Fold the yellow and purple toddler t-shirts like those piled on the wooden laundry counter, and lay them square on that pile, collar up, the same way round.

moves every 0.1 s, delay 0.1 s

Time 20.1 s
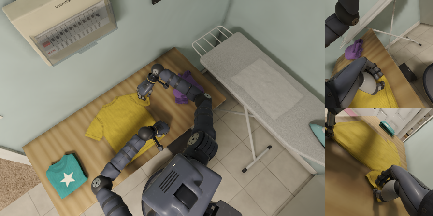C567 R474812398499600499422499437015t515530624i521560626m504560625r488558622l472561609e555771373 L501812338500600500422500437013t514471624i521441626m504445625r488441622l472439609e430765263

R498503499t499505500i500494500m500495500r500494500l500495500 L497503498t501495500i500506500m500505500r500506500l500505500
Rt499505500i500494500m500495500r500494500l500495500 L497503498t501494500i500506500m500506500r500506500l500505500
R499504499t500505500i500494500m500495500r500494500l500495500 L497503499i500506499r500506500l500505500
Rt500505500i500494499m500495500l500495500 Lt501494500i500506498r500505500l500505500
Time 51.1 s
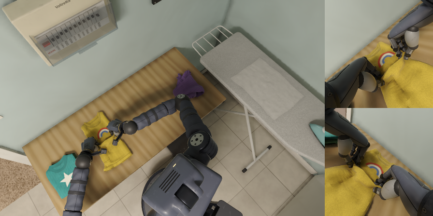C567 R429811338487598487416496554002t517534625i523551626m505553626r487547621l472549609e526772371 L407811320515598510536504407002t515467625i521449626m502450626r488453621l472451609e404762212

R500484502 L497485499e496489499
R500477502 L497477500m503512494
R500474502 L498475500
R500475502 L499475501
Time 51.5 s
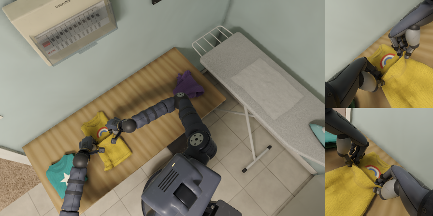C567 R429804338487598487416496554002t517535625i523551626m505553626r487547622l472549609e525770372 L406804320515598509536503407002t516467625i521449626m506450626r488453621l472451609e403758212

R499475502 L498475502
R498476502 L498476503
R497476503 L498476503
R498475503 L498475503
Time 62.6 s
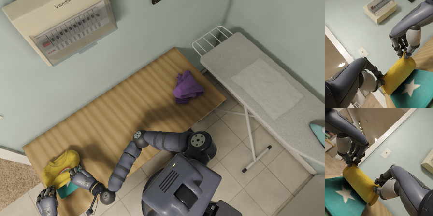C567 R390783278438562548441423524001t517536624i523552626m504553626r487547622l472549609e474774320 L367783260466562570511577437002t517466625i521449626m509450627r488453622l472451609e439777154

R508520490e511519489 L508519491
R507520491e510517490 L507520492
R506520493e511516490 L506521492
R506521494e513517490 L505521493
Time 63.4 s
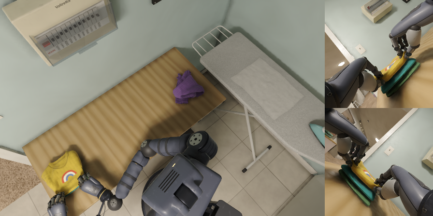C567 R395799272438562548441423524001t517536624i523552626m504553626r487547622l472549609e482787312 L372799253466562570511577437002t517466625i521449626m509450627r488453622l472451609e451787155

hold
hold
R498487503 L498487502
R496475506 L496475505e486484492
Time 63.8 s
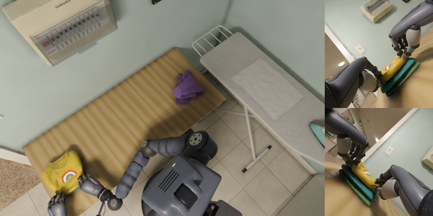C567 R395799272438562548441423524001t517536624i523552626m504553626r487547622l472549609e482787312 L372799253466562570511577437002t517466625i521449626m509450627r488453622l472451609e451787155

R494470508 L494470508e482480492
R494470509 L493470509e481480494
R493471510 L492471509e480479495
R492472510500500500500 L492471510
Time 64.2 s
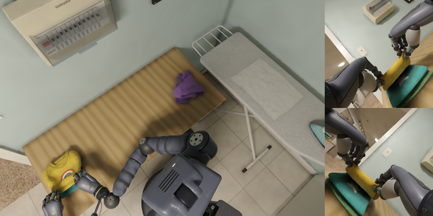C567 R393787275438562548441423524001t517536624i523552626m504553626r487547622l472549609e480783315 L370788256466562570511577437002t517466625i521449626m509450627r488453622l472451609e444779152

R490473512499500499500e487479513 L490472512499500499500
R489473514e483469518 L489473514
R489474515499500499500e485469518 L488474514499499499500
R489475515498500499500e488471516 L489475515499500499500
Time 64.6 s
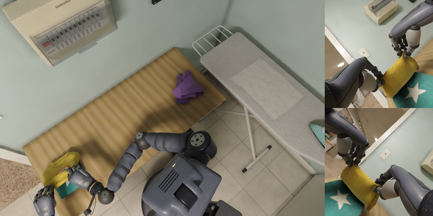C567 R388776280439563548440424525001t517536624i523552626m504553626r487547622l472549609e474774320 L366776261467564570512576436002t517466625i521449626m509450627r488453622l472451609e433769152

R488475515e488468516 L488475515499500500500
R488475516499500499500e489465516 L488475515499500500500
R487476517e492469514 L487476516499500499500
R487476517499500499500e494469513 L487476517499500499500
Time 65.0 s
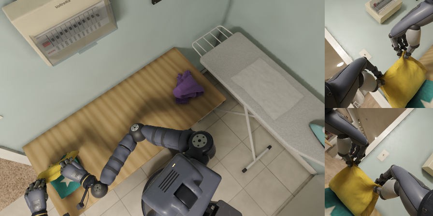C567 R383765286440565546439425526001t517536624i523552626m504553626r487547622l472549609e469761327 L361765268467565568513575435002t517466625i521449626m509450627r488453622l472451609e424760155

R488476515498500499500e494465512 L488475516499500499500
R491474514498500499500e496466512 L491474513499500499500
R500475514e500468516 L500475513
R509476515e504475519 L509476515
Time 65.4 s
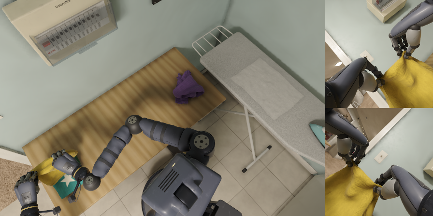C567 R378755293441567545438427528001t517536624i523552626m504553626r487547622l472549609e467746332 L355755274469567567514573434002t517466625i521449626m509450627r488453622l472451609e416754162

R517479517e507484520 L516479516
R519483516 L518483516
R512491511 L513490510
hold
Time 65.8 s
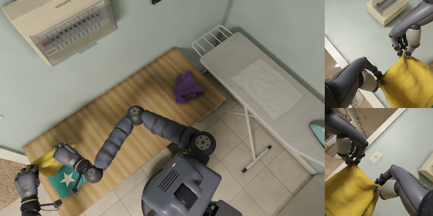C567 R384746300441567545438427528001t517536624i523552626m504553626r487547622l472549609e469739341 L361746281468567567514573433002t517466625i521449626m509450627r488453622l472451609e413748163

hold
L499500499500500500500
R501499500
hold
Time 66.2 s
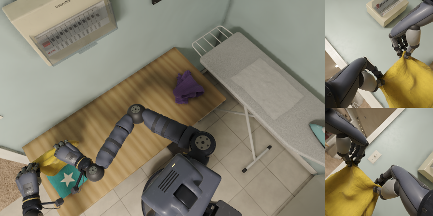C567 R384745300441567545438427528001t517536624i523552626m504553626r487547622l472549609e470738342 L362745282468567567514573433002t517466625i521449626m509450627r488453622l472451609e413747164

L501500501
R500500500
hold
hold
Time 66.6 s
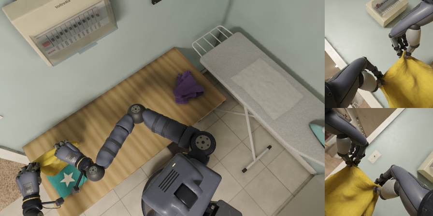C567 R385745301441567545438427528001t517536624i523552626m504553626r487547622l472549609e470738342 L362745282468567567514573433002t517466625i521449626m509450627r488453622l472451609e413747164

B500500492
B500500476
R501500502 B500500457
L501500503 B500500444
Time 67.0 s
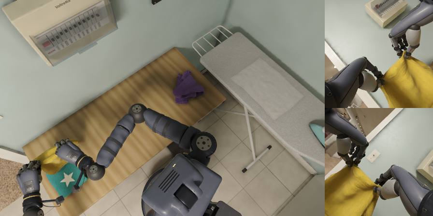C567 R386745304442567546439427530001t517536624i523552626m504553626r487547622l472549609e473738343 L363745286470567568512573433002t517466625i521449626m509450627r488453622l472451609e411747167

L501500504 B500500437
B500500436
R501499500 B500500441
B500500452
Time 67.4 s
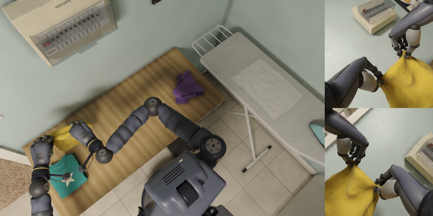C567 R399745329451567556445427540001t517536624i523552626m504553626r487547622l472549609e491738351 L373745316483567572500573432002t517466625i521449626m509450627r488453622l472451609e398747189

R500500499 B500500468
R499500498 L500499498 B500500486
R499500497 L499499497
R499499497
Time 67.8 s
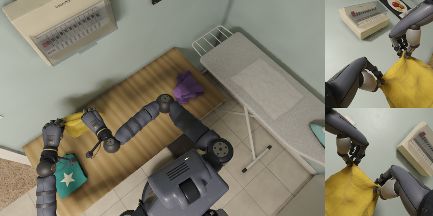C567 R409745342457567561450427546001t517536624i523552626m504553626r487547622l472549609e503739355 L382745332491567573493573432002t517466625i521449626m509450627r488453622l472451609e393747203

hold
hold
hold
hold
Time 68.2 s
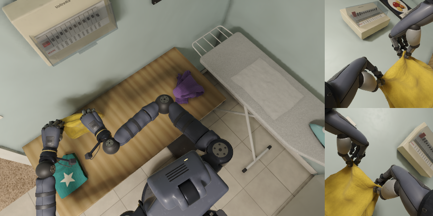C567 R408745341457567561449427546001t517536624i523552626m504553626r487547622l472549609e502739354 L381745331490567573493573432002t517466625i521449626m509450627r488453622l472451609e393747202

hold
hold
hold
hold
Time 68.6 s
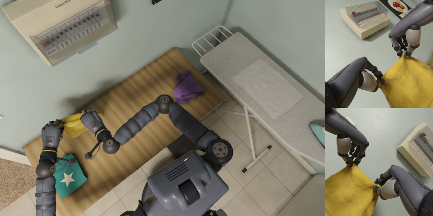C567 R408745341457567561449427546001t517536624i523552626m504553626r487547622l472549609e502739354 L381745331490567573493573432002t517466625i521449626m509450627r488453622l472451609e393747202

hold
hold
hold
hold
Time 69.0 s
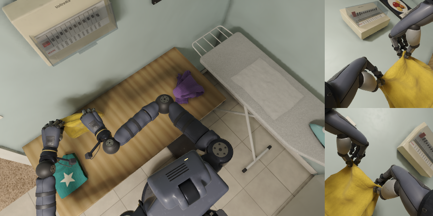C567 R408745341457567561450427546001t517536624i523552626m504553626r487547622l472549609e502739354 L381745331490567573493573432002t517466625i521449626m509450627r488453622l472451609e393747202

hold
hold
hold
R504501509500497500500 L507502507500497500500
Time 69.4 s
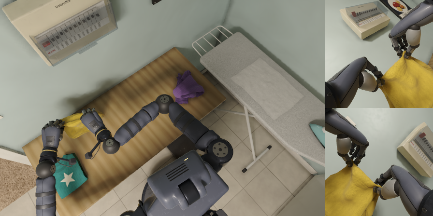C567 R408745341457567561450427546001t517536624i523552626m504553626r487547622l472549609e502739354 L381745331490567573493573432002t517466625i521449626m509450627r488453622l472451609e393747202

R508502518501495500500 L514503515501495501500e499510512
R511503525501494501500 L519503520502494502500e502526520
R512504528501493501500 L519506522501492501500
R512506529502492501500 L517506522502490501500
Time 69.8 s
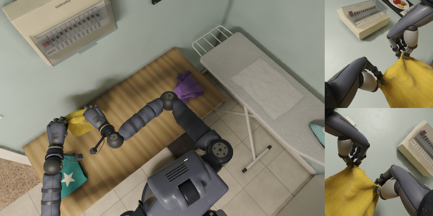C567 R411746347454566559447426542001t517536624i523552626m504553626r487547622l472549609e509739360 L386746336485566573496574433002t517466625i521449626m509450627r488453622l472451609e393752207

R512507528502492501500e536501521 L517507523502490501500
R513508528501492501500 L517508523502491501500
R513507528501492501500 L517508524502491502500
R513509528501492501500 L517509524502491502500
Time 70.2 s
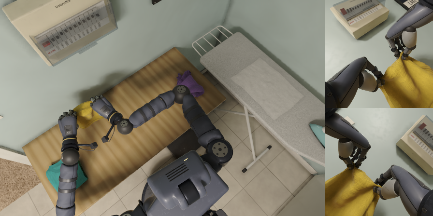C567 R415749360446564554444424534001t517536624i523552626m504553626r487547622l472549609e524740369 L393750346475565572505575434002t517466625i521449626m509450627r488453622l472451609e398769222

R513509528502492501500 L516510524502492502500
R512509527502493501500e533502509 L515510524502495502500
R512510527501495501500e527502506 L514510524
R512510527501498501500e523504504 L512511524501499501500
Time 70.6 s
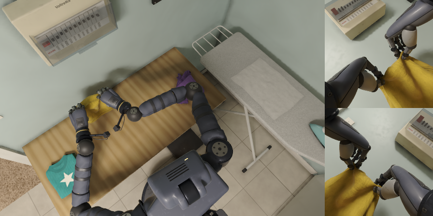C567 R420752372439562549441423525001t517536624i523552626m504553626r487547622l472549609e539742374 L399754356466562571510577437002t517466625i521449626m509450627r488453622l472451609e407780236

R512511526502500501500e521505503 L512511524502500501500
R512512525502500501500 L511513524502500502500
R512514525501500501500 L510516522502500502500
R511517521501500502500 L509520516
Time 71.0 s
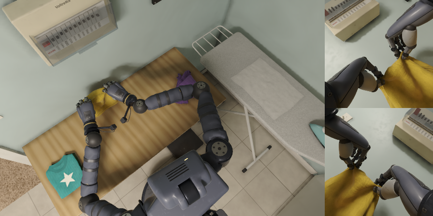C567 R426757383438560550442422522001t517536624i523552626m504553626r487547622l472549609e548745375 L404759367464560572509579439002t517466625i521449626m509450627r488453622l472451609e413785246

R508523513 L506525506501500501500
R507527504501500501500 L506526496
R507526494501500500500e506513497 L508524489500500499500
R510523487500501499500e507509498 L512519484498500498500
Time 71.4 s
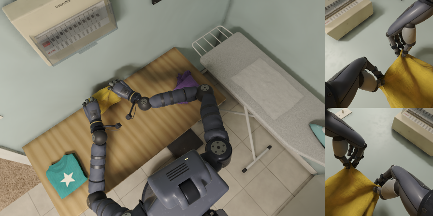C567 R429767389436559550443420521001t517536624i523552626m504553626r487547622l472549609e554752374 L407769370464558572508580440002t517466625i521449626m509449627r488453622l472451609e420791247

R514517482498500498500 L515514480497500498500
R517515480497500497500 L516513479497500498500
R518513480496500497500 L516513480497500497500
R517515479496500497500 L515515480496500497500e503506483
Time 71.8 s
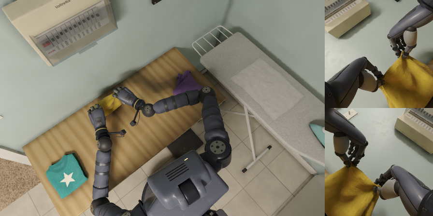C567 R435775382438561549441422523001t517536624i523552626m504553626r487547622l472549609e557755373 L413776363465562571511577437002t517466625i521449626m509450627r488453622l472451609e424796240

R516516481496500497500 L515516481496500497500e503505483
R515518481496500497500 L515517482496500497500
R515518481496500496500 L514517482496500496500
R515519482496500496500e506504498 L513519482495500496500
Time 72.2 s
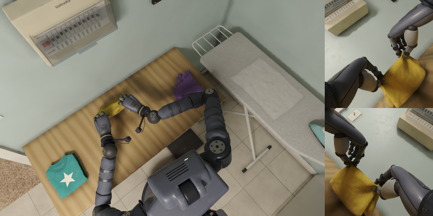C567 R442782374441567545438426528001t517536624i523552626m504553626r487547622l472549609e562758372 L420783354468567567514573433002t517466625i521449626m509450627r488453622l472451609e426799232

R514520483495500496500e505504498 L513520483495500497500
R513521483495500496500e505506497 L513521485495500497500
R512522484495500496500e505508496 L512521485496500496500
R512522485496500497500e505508496 L511522485496500496500
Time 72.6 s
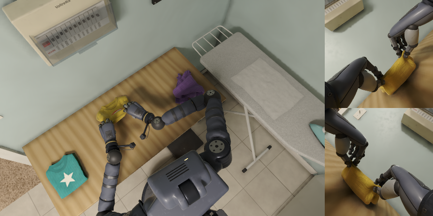C567 R448792366445573540434432533001t517536624i523552626m504553626r487547622l472549609e565760371 L426792347472573562518567428002t517466625i521449626m509450627r488453622l472451609e430802225

R512524486496500496500e504508496 L511523486495500497500
R511525487496500496500e504509496 L510524488495500497500
R510526488495500496500e503509496 L509525489496500496500
R508521490496500497500 L507520491497500497500
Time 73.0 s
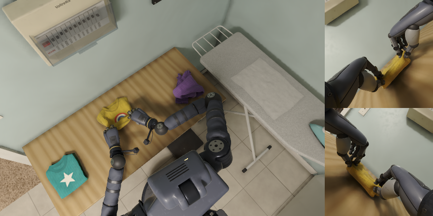C567 R454802359449578535430438537001t517536624i523552626m504553626r487547622l472549609e567764370 L431802341476579557521562424002t517466625i521449626m509450627r488453622l472451609e433803219

R504510495 L504510495498500499500
hold
hold
hold
R500500500
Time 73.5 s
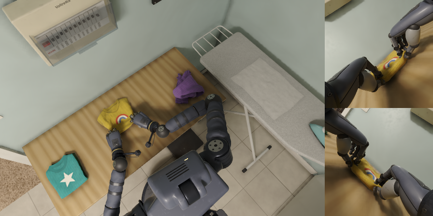C567 R456808357451581533429441539001t517536624i523552626m504553626r487547622l472549609e567766369 L433808338478581555523559422002t517466625i521449626m509450627r488453622l472451609e435804216

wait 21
R500499500t501528487i497483492m501494496r500504501l499503500 L500499499t502469487i499516493m496509495r499496501l499497500
R500498500t499508496i498503500m500507499r499514502l498514501 L500497499t500489495i500499498m496495498r499486502l498486501
R501496499t499488500i500516500m500517500r499522502l499521501 L500497499t499510499i502481500m497481499r499477501l499478501
R502496499t499482501i503518500m500520500r500520500l501521500 L501496499t499516500i502479500m499480500r499474501l501479500
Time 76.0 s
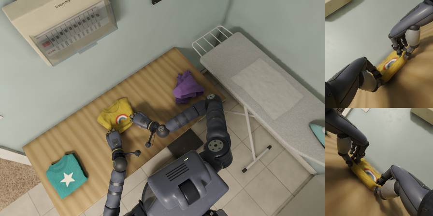C567 R456807357451581533429441539002t516537624i518555626m504555625r487552623l471553610e567766369 L433807338478581555523559422003t516465624i517447626m505448626r487448622l471447610e435804216

R502495498t499478501i502519498m500515500r501512499 L502495498t499520501i502480499m500485499r501485499l502489499
R502495498t499489500i501510499r501508498l502508499 L502494498t500510500i501491499m500491499r501494498l502492499
R502494498t500497500i500503499m500502500l501504499 L502494497t500503500i501498499
R501492498t500501500 L502492497t500499500i500501500
